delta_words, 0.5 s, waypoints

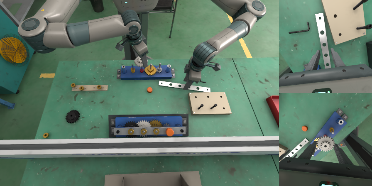R 4 602 503, 16 98 11, -52 -1 86, 76. L 266 693 399, 0 100 0, -18 0 -98, 47. Base. Camera 736, -1 90 44, 100 1 0

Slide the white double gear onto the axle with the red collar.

R right 6 down 13 near 1 tipaway 0 close 10 L left 1 up 1 B500500500
